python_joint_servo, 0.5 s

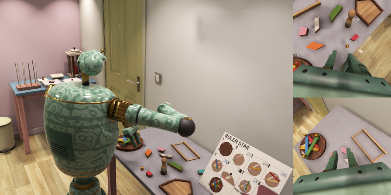R joints 64 78 -69 130 78 -62 -133, 454 -276 208, 52 28 -81, 46 -89 -1, 28. L joints 59 -8 -85 105 78 -101 -129, 265 -194 150, 5 -43 -90, -100 -9 -1, 36. Torso joints 347. Base. Camera -950 -943 970, 82 46 -34, 50 -87 2
right.servo_j([1.114, 1.354, -1.211, 2.264, 1.354, -1.082, -2.326])
right.gripper.move(0.028)
left.servo_j([1.037, -0.133, -1.477, 1.837, 1.354, -1.761, -2.251])
left.gripper.move(0.036)
torso.move(0.347)
base.move(0.000, 0.000, 0.000)

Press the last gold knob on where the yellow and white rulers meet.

left.servo_j([0.886, -0.256, -1.598, 1.541, 1.160, -1.551, -2.481])
